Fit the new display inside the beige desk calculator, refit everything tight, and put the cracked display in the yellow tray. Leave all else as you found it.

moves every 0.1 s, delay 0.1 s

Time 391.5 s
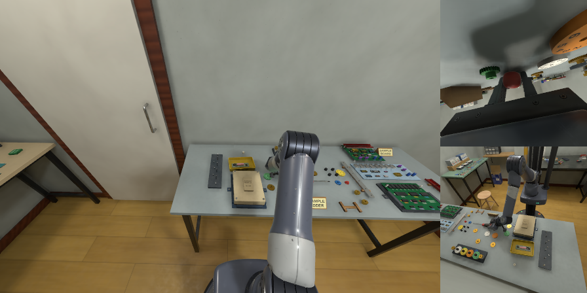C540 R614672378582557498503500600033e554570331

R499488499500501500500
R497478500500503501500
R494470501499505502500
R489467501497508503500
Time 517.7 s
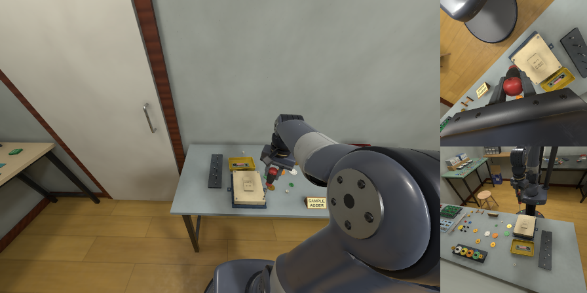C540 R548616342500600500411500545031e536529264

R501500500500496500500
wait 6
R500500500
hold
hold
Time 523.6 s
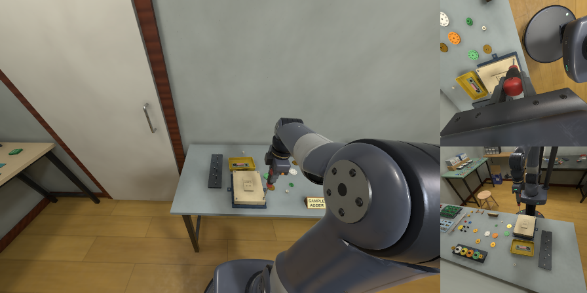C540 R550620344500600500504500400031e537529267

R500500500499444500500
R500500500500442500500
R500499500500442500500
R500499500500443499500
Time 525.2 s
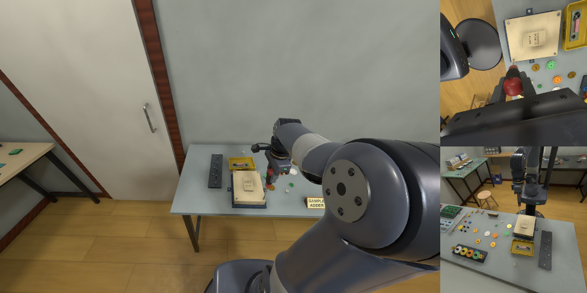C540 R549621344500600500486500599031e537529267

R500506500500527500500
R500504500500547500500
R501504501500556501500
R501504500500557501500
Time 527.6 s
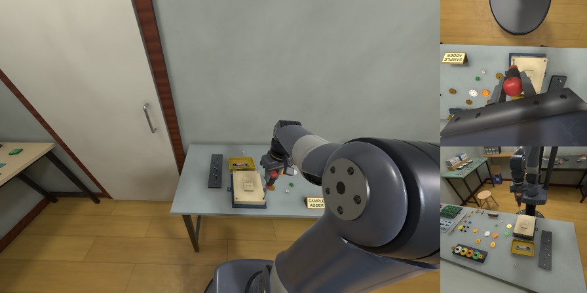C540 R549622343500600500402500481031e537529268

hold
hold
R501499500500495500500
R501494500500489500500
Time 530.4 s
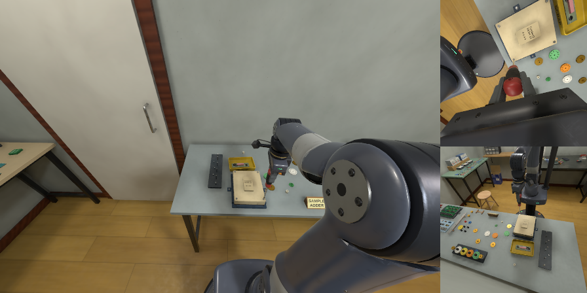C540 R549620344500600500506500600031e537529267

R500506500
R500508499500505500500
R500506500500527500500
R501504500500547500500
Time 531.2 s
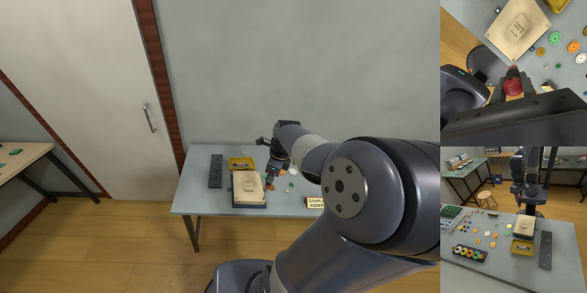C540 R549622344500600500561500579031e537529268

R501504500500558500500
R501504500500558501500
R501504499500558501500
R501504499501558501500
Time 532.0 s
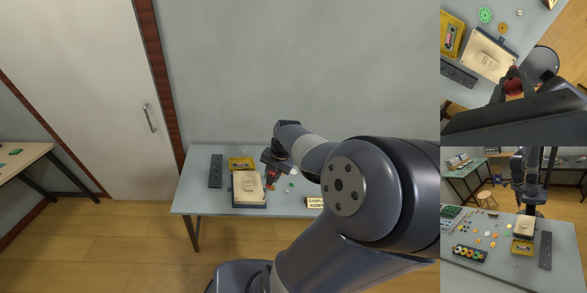C540 R550622344500600500569500428031e537529268

R500504499500558500500
R501504499501558501500
R501504499501557501500
R500504499501558500500
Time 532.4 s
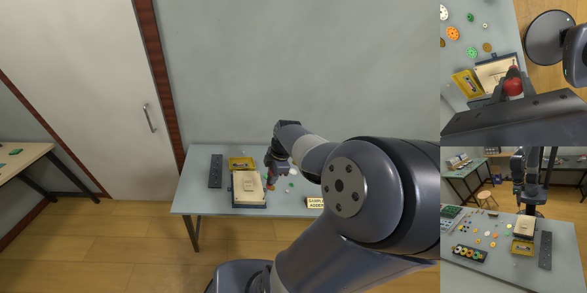C540 R550622344500600500490500401031e537529268

R500504500500558500500
R500504500500558500500
R500504499501559500500
R500504499501554500500
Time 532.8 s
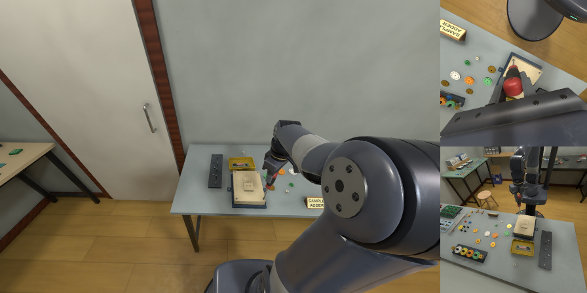C540 R549622344500600499418500443031e537529268

R500504500500534500500
R500504500500513500500
hold
hold
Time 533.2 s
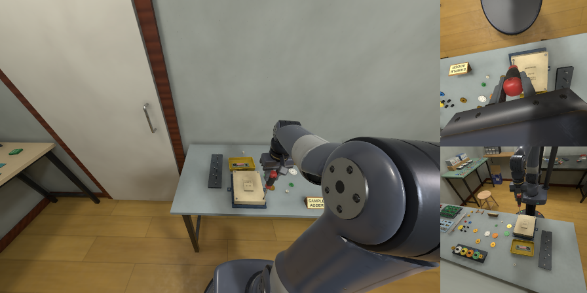C540 R549622343500600500400500492031e537529268

R501499500500495500500
R501494500500489500500
R501493500500482500500
R501496500500474500500
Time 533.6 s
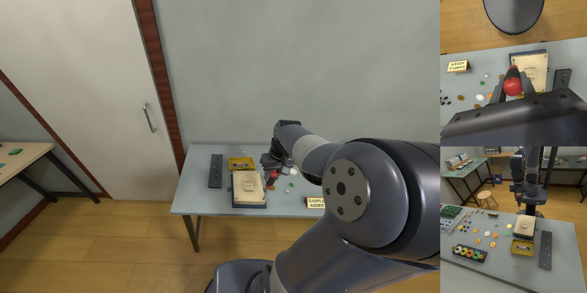C540 R549621343500600500401500483031e537529267

R501499500500461500500
R501499500500450500500
R501499500500444500500
R501499500500443500500
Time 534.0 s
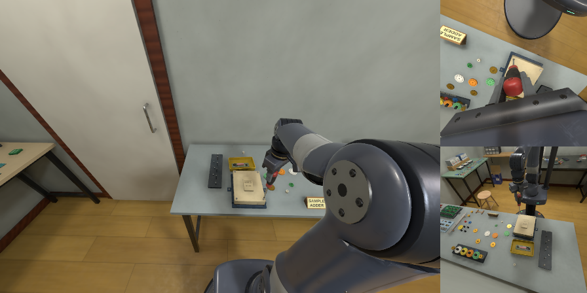C540 R549620343500600500426500433031e537529267

R501500500499442499500
R500500500499443499500
R500500500500443500500
R500499500500443500500
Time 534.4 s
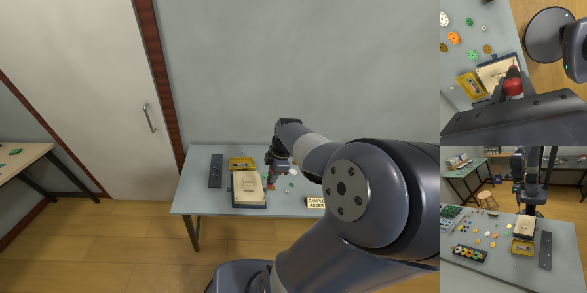C540 R549620344500600500504500400031e537529267

R500499500500443500500
R500500501500443500500
R500500501500443500500
R500499500499443499500
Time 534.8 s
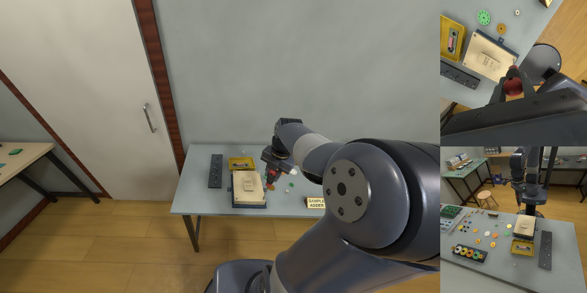C540 R549620344500600500579500439031e537529267

R500499500499442499500
R500500500500443500500
R500500499500443500500
R499500499500443500500
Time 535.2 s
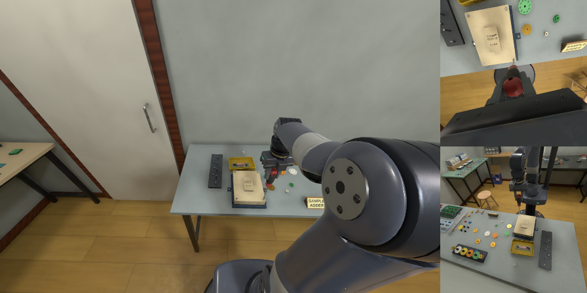C540 R549620344500600500598500521031e537529268

R499499499500442500500
R500499499500443499500
R500500499500443499500
R500500499500445500500
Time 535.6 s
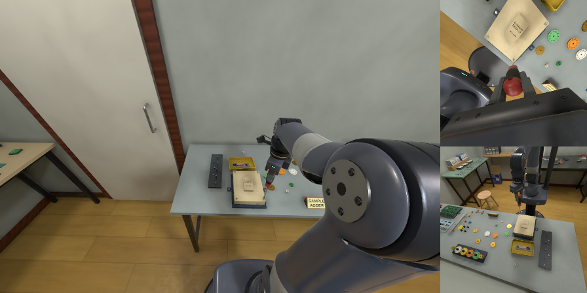C540 R549620344500600500547500588031e537529267

R500501499500458500500
R500503499500474500500
R500506500500491500500
R501508500500505500500
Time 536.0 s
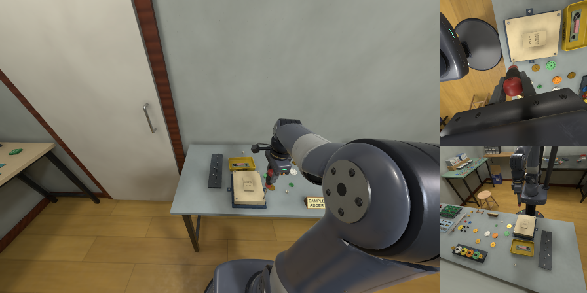C540 R549621344500600500486500599031e537529267

R501506500500527500500
R501504500500547500500
R501504500500555500500
R501504500500558500500
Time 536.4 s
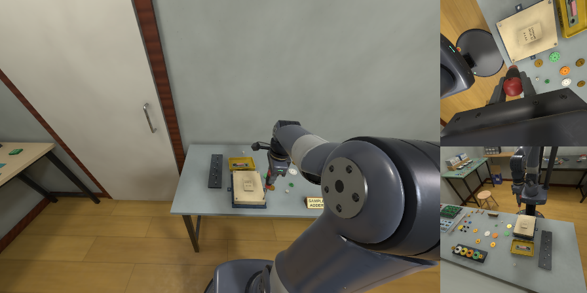C540 R549622344500600500522500598031e537529268

R501504500500558500500
R501504500500558501500
R501504500500558501500
R501504499500559501500
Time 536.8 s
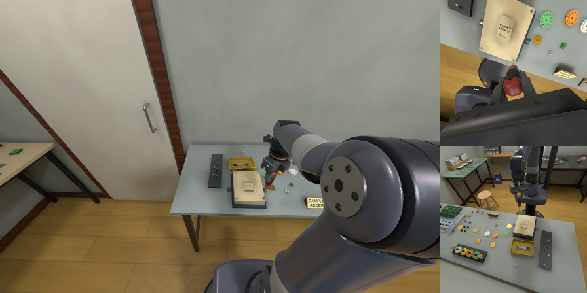C540 R549622344500600500588500547031e537529268

R501504499500558500500
R501504499500558501500
R501504499500558501500
R501504499500558501500
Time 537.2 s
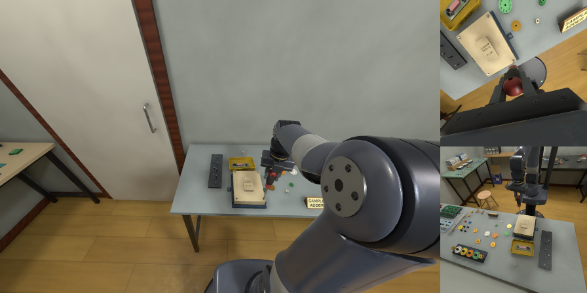C540 R549622344500600500593500463031e537529268

R500504499500557500500
R500504499501558500500
R500504499501558501500
R501504499501558501500
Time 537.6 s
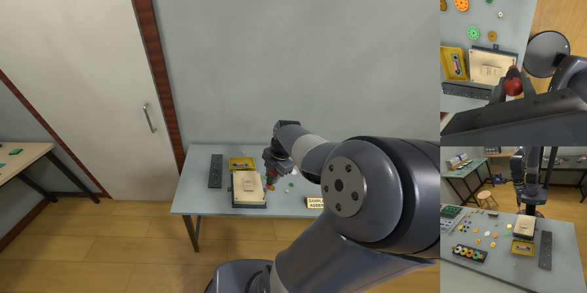C540 R549622344501600500532500405031e537529268

R500504499500558501500
R500504499500558501500
R500504499501558500500
R499504499501558500500
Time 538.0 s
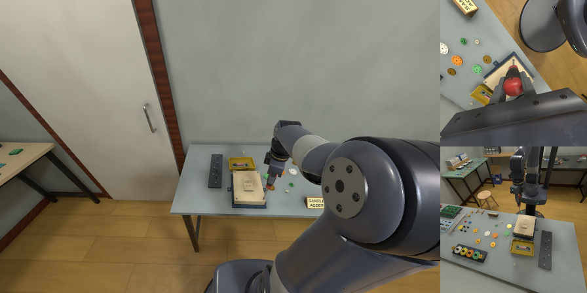C540 R549622343500600500449500414031e537529268

R500504500500558501500
R500504500500554501500
R500504500500534500500
R500504500500513500500
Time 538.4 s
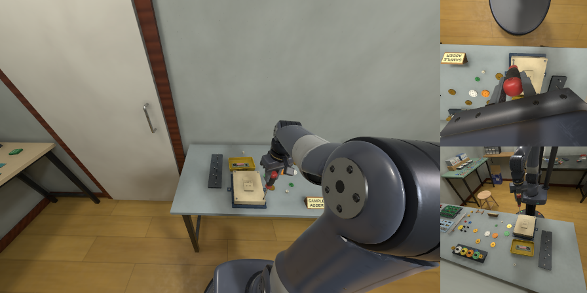C540 R549623343500600500402500481031e537529268

hold
hold
R500499500500495500500
R500494500500489500500
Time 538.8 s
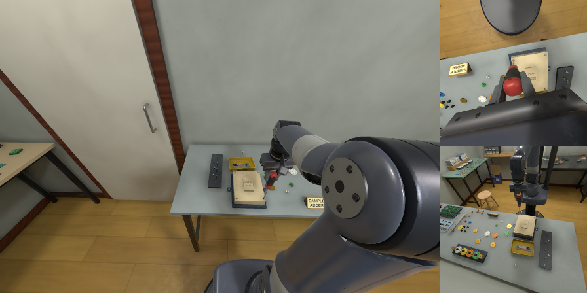C540 R549623343500600500400500492031e537529268

R501493499500482500500
R501496499500474500500
R501498500500461500500
R501499500500449500500
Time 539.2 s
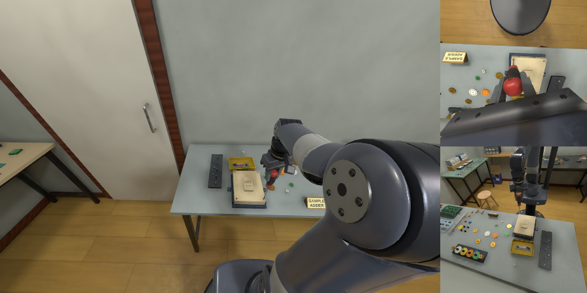C540 R549621343500600500406500465031e537529267

R501500500500444500500
R501500500500443500500
R501500500500443500500
R501499500500443500500
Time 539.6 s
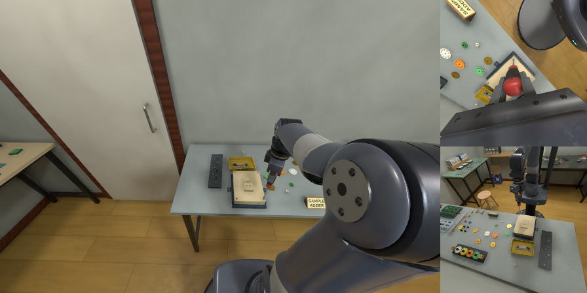C540 R549621343500600500462500408031e537529267

R500499500500443499500
R500500501500443499500
R500500501499443500500
R501500500499443500500
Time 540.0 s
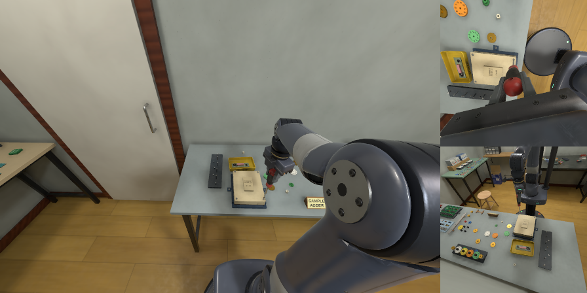C540 R549621344500600500546500411031e537529267

R500499500500443500500
R500499500500442500500
R500499500500443499500
R500500500500443499500
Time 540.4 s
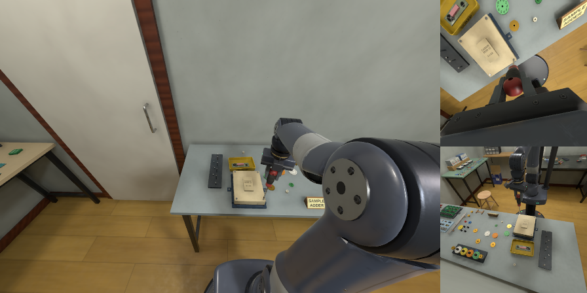C540 R549621344500600500598500478031e537529267

R499500500500443500500
R499500500499443500500
R500499499500442500500
R500499499500443500500
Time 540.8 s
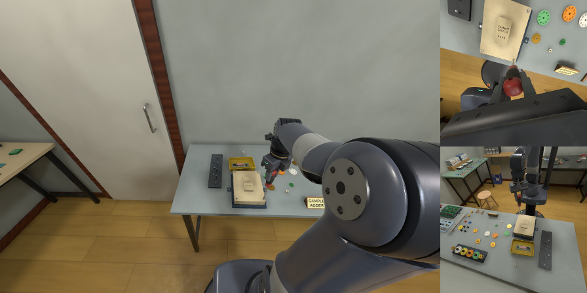C540 R549621344500600500580500560031e537529268

R500500499500443499500
R500500499500445499500
R500501499500458500500
R500503499500474500500
